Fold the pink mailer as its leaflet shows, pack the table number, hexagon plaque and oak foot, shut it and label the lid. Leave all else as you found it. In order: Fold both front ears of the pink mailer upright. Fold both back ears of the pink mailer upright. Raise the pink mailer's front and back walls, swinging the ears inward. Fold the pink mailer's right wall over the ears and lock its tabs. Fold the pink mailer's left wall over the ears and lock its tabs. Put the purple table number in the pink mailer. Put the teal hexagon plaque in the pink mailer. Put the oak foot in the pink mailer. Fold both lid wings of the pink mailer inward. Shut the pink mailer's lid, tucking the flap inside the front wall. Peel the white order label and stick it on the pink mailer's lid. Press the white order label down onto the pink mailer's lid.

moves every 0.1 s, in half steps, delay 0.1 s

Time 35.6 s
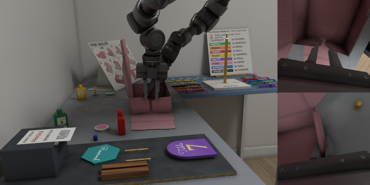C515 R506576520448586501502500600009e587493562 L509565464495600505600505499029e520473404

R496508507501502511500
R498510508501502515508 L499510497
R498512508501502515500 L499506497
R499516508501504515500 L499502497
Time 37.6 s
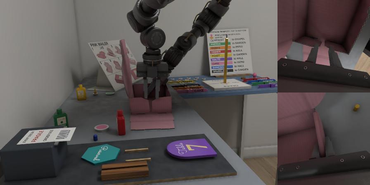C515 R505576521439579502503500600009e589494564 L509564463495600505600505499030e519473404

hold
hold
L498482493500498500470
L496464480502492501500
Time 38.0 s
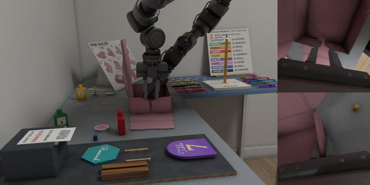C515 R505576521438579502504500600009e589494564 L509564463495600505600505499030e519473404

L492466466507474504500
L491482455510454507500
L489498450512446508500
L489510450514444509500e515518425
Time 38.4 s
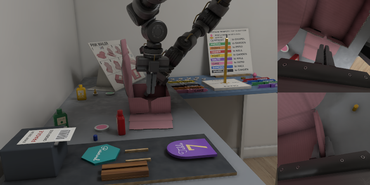C515 R505576521439579503504500600009e589494564 L508558456490599508598508518000e518472392

L489518450513444511500e521518429
L489518450513446511500
L489518450514444509500
L489518450512444508500
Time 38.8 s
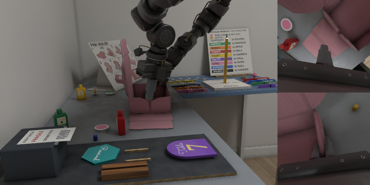C515 R505576521439579503504500600009e589493564 L506561445478597512581511558000e523476377

L489518450512446510500
L491518449513446511500
L491518449513444511500e531516449
R503516503 L491518451514444509500
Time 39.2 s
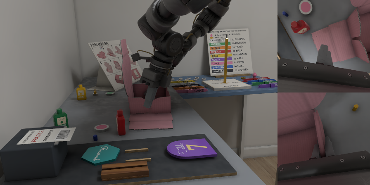C515 R505576521439579503504500600009e589493564 L504564435468594510554509584000e530481365

L488526458514446509500
L490536465512448510500
L497548478506466506500
L498548493503486503500
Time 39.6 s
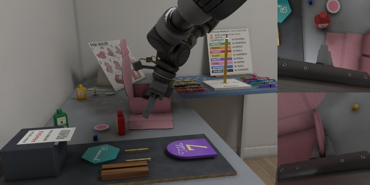C515 R505576521439579503504500600009e589494564 L502570424458591503510501599000e537486358

L498530499e499502508
L499512502
hold
hold
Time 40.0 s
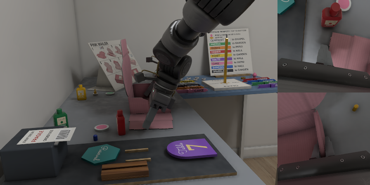C515 R505576521439579503504500600009e589494564 L502577422456590502503500600000e539487359

hold
hold
L497500503
hold
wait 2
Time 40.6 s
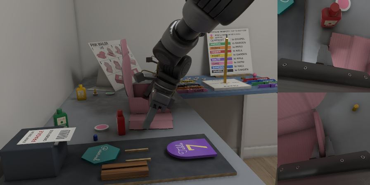C515 R505576521439579503504500600009e589494564 L502577422456590502504500600000e538487359

L497508503
L496514505
L498514508
L499510510
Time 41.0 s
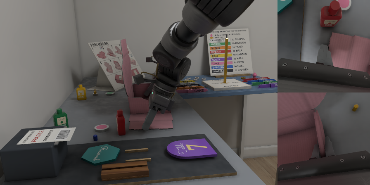C515 R505576521439579503504500600009e589494564 L502578423456590502504500600000e538487360

L500506513
L501502515503500499500
L501498511515500499500
L499494508530500499500
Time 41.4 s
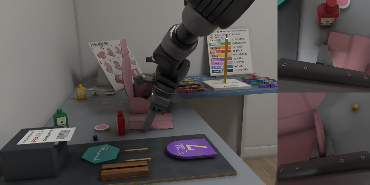C515 R505576521439579503504500600009e589494564 L502579425456590503504498600000e539488361

L499490508537500497500
L500490506539500498500e514482450
L500490506539500498500e516486455
L499490508538500500500e521492461
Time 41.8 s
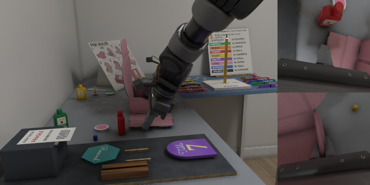C515 R505576521438579503504500600009e589494564 L502578425458586527503472596000e541485351

L499490508538500500500
L499490508538500500500
L499484510537500501500
L500482515535498503500
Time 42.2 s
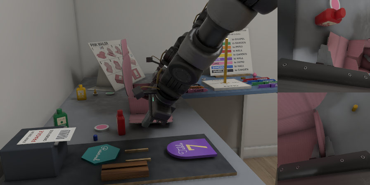C515 R505576522438579503504500600009e589494564 L502575426458576550503446584000e546484344

L502486521520496502500
L501486530508496502500
L500472532502494507500
L500458527501492511520
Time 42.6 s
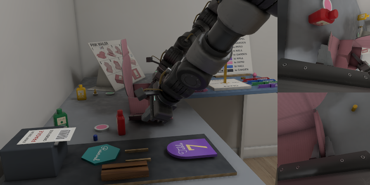C515 R505576522439579503505499600010e589493564 L502572428455567558503436577000e550485342

L500454525496492511500e501500498
L499458523492490512540e498504506
L499464529490490512526
L499470535491492508534
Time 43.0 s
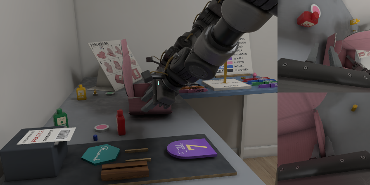C515 R505576522439579503505500600009e589494564 L502561434444564553503438579037e550486341

L498476546494496505500
L498482554497500501525
L498492560504500499500
L500498567511500499504e492522544
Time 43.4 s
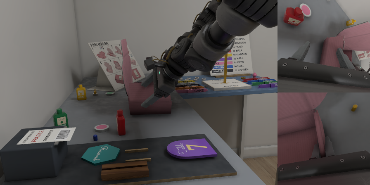C515 R505576522439579503505500600009e589494564 L502556444441563550504440580080e549489347

L502506574513500500500e496528553
L502510578511500499494e500530559
L503518570507500498500e502530559
L501522557500500500487e499524554
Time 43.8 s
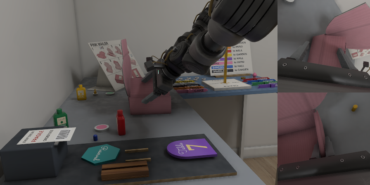C515 R505576522438579503504500600009e589493564 L502557459441559555503433574082e549495358

L501522544487500500500
L500524532475500500495
L499520523466500502500
L499522516460500502493
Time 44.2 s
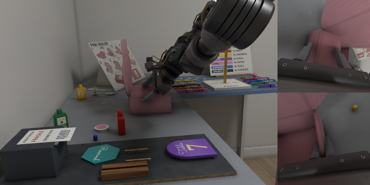C515 R505576522438579503504500600009e589494564 L503561468440564548503442581064e548499369

L499526510456500501500e482500557
L501532504454502500489e483500560
L500534500456502501500
L500536500458502501490
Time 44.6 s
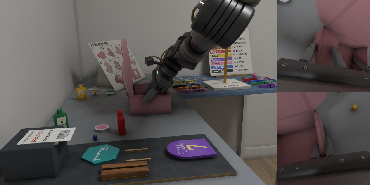C515 R505576522438579503505499600009e589494564 L503565468439574528503468595047e544499381

L497534495460500500500
L497532497465500497494
L496538492478502484500
L496542492493502475500
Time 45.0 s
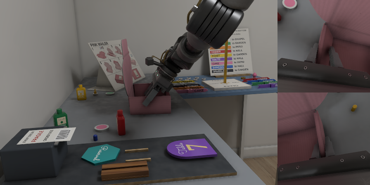C515 R505576522438579503505500600009e589494564 L503570467438579504504497600033e544500393

L499534489500500481500
L499516489501500492468
L497504491
L495502488
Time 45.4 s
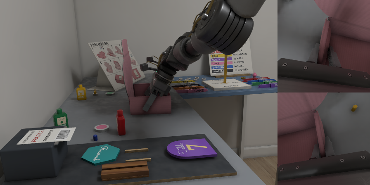C515 R505576522438579503504500600009e590494564 L503576466449586504504498600024e550504393

L497502491
L496502492
hold
hold
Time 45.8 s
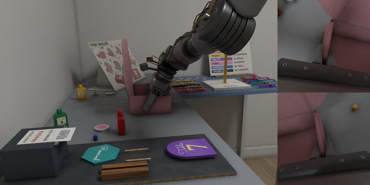C515 R505576522438579503504500600009e589494564 L503575464449586502504500600009e550504392

hold
L496502499500500500508
hold
L498506499500500506500
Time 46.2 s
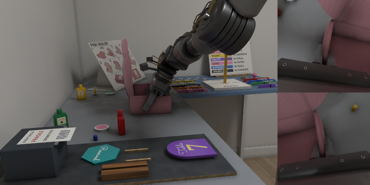C515 R505576522438579503504500600009e590494564 L503575464449586502504500600009e550504392

L496510499500500513500
L498512499501500515508
L501516498501500515500
L501518498500500515500
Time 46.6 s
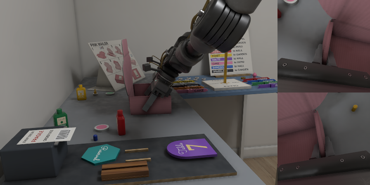C515 R505576522438579503504500600009e589494564 L502576464442581502504500600010e547502392

L501516498500500513500
L501518498501500511500
hold
hold
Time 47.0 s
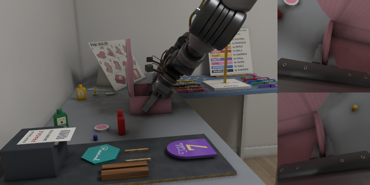C515 R505576522438579503504500600009e589494564 L502576464438579503503499600010e546501393

R500516500500500506522 L503514497499502508522
R500512500 L503510497
R500508500 L503506499
R502498501 L505496497
R515470500 L518470497
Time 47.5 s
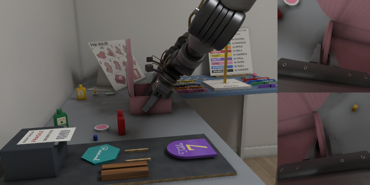C515 R505576521438579503504500600031e590494564 L502576464438578502503499600025e545501392

R528438498e521480545 L526436498
R532414498e522472551 L532414500
R532412500499500504500e523472547 L532414493497506503540
R520432515496502507500e525476541 L520440471487534508540
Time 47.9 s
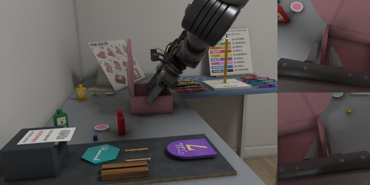C515 R510564521437577503504500600031e593490572 L507564463436577503504500600032e541497388

R507454532494506511500e526480538 L507466444475566513540
R500468540492508512500e527482534 L500480427466580514540e411390436
R500470540492508512500 L504482422463582511540e413374456
R502468540492508512500 L507480420460582508540e431378461
